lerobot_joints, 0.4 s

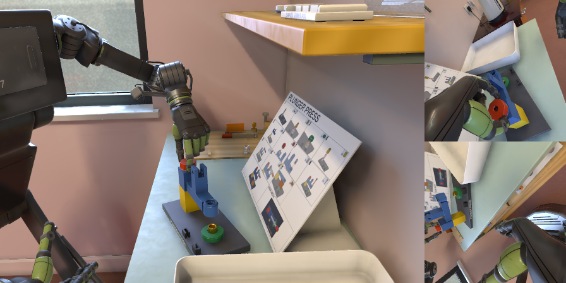R joints 15 32 -10 76 -80 93 -121, 402 -178 102, -37 91 17, 34 30 -89, 96, tips 15 -12 123, 21 106 124, 4 106 125, -13 107 122, -28 104 102. L joints 45 47 -51 114 53 -69 18, 470 143 151, 0 0 -100, -80 59 0, 25, tips 21 -20 124, 24 -75 126, 7 -45 62, -10 -41 56, -22 -41 51. Torso joints 460. Base. Camera 859 -511 504, -41 83 -37, 90 43 -3
{"right_j1.pos": 15.4, "right_j2.pos": 32.2, "right_j3.pos": -10.3, "right_j4.pos": 76.0, "right_j5.pos": -80.2, "right_j6.pos": 93.4, "right_j7.pos": -121.3, "right_grip.pos": 100, "right_thumb_x.pos": 14.9, "right_thumb_y.pos": -12.0, "right_thumb_z.pos": 123.1, "right_index_x.pos": 21.1, "right_index_y.pos": 105.6, "right_index_z.pos": 124.2, "right_middle_x.pos": 3.9, "right_middle_y.pos": 106.3, "right_middle_z.pos": 125.3, "right_ring_x.pos": -12.5, "right_ring_y.pos": 106.7, "right_ring_z.pos": 121.6, "right_little_x.pos": -28.1, "right_little_y.pos": 104.4, "right_little_z.pos": 102.2, "left_j1.pos": 44.9, "left_j2.pos": 46.5, "left_j3.pos": -50.9, "left_j4.pos": 114.4, "left_j5.pos": 52.8, "left_j6.pos": -68.9, "left_j7.pos": 18.5, "left_grip.pos": 26, "left_thumb_x.pos": 20.6, "left_thumb_y.pos": -19.8, "left_thumb_z.pos": 124.3, "left_index_x.pos": 24.4, "left_index_y.pos": -75.1, "left_index_z.pos": 126.0, "left_middle_x.pos": 6.6, "left_middle_y.pos": -44.8, "left_middle_z.pos": 62.5, "left_ring_x.pos": -9.7, "left_ring_y.pos": -41.4, "left_ring_z.pos": 56.3, "left_little_x.pos": -21.9, "left_little_y.pos": -41.4, "left_little_z.pos": 51.3, "t1.pos": 460.0, "forward.pos": 0.0, "left.pos": 0.0, "turn_left.pos": 0.0}

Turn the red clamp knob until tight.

{"right_j1.pos": 15.5, "right_j2.pos": 32.1, "right_j3.pos": -10.3, "right_j4.pos": 75.9, "right_j5.pos": -80.2, "right_j6.pos": 93.5, "right_j7.pos": -121.4, "right_grip.pos": 100, "right_thumb_x.pos": 14.9, "right_thumb_y.pos": -12.0, "right_thumb_z.pos": 123.1, "right_index_x.pos": 21.1, "right_index_y.pos": 105.6, "right_index_z.pos": 124.3, "right_middle_x.pos": 3.9, "right_middle_y.pos": 106.3, "right_middle_z.pos": 125.3, "right_ring_x.pos": -12.6, "right_ring_y.pos": 106.7, "right_ring_z.pos": 121.6, "right_little_x.pos": -28.2, "right_little_y.pos": 104.3, "right_little_z.pos": 102.2, "left_j1.pos": 43.6, "left_j2.pos": 44.1, "left_j3.pos": -50.6, "left_j4.pos": 117.3, "left_j5.pos": 42.2, "left_j6.pos": -75.5, "left_j7.pos": 34.2, "left_grip.pos": 22, "left_thumb_x.pos": 14.6, "left_thumb_y.pos": -21.3, "left_thumb_z.pos": 124.2, "left_index_x.pos": 14.8, "left_index_y.pos": -71.9, "left_index_z.pos": 124.9, "left_middle_x.pos": 6.7, "left_middle_y.pos": -44.0, "left_middle_z.pos": 74.8, "left_ring_x.pos": -9.6, "left_ring_y.pos": -39.8, "left_ring_z.pos": 66.2, "left_little_x.pos": -20.6, "left_little_y.pos": -38.6, "left_little_z.pos": 59.8, "t1.pos": 460.0, "forward.pos": 0.1, "left.pos": 0.1, "turn_left.pos": 0.0}
